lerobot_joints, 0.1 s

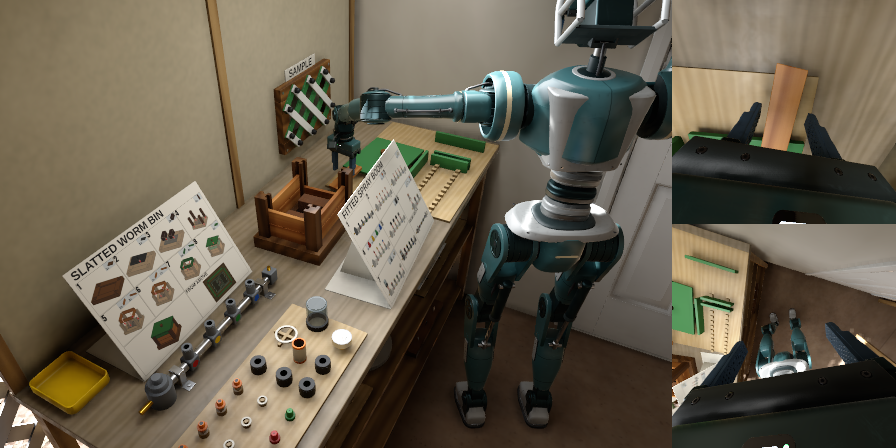R joints 143 25 -112 89 -43 96 -124, 404 -103 1332, 0 0 -100, 0 -100 0, 110. L joints 73 88 -101 76 -83 63 128, 330 625 912, 0 0 -100, 62 79 0, 61. Torso joints 491. Base. Camera -1241 632 1835, 80 1 -59, 1 -100 -1
{"right_j1.pos": 143.4, "right_j2.pos": 24.9, "right_j3.pos": -112.2, "right_j4.pos": 88.5, "right_j5.pos": -43.2, "right_j6.pos": 96.0, "right_j7.pos": -123.5, "right_grip.pos": 100, "left_j1.pos": 72.9, "left_j2.pos": 88.5, "left_j3.pos": -100.9, "left_j4.pos": 75.8, "left_j5.pos": -83.3, "left_j6.pos": 62.8, "left_j7.pos": 127.7, "left_grip.pos": 56, "t1.pos": 491.3, "forward.pos": 0.0, "left.pos": 0.0, "turn_left.pos": 0.0}

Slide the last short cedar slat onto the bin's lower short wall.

{"right_j1.pos": 143.4, "right_j2.pos": 24.9, "right_j3.pos": -112.2, "right_j4.pos": 88.5, "right_j5.pos": -43.2, "right_j6.pos": 96.0, "right_j7.pos": -123.5, "right_grip.pos": 100, "left_j1.pos": 71.1, "left_j2.pos": 87.0, "left_j3.pos": -101.8, "left_j4.pos": 74.2, "left_j5.pos": -82.1, "left_j6.pos": 60.3, "left_j7.pos": 127.2, "left_grip.pos": 56, "t1.pos": 491.3, "forward.pos": 0.0, "left.pos": 0.0, "turn_left.pos": 0.0}
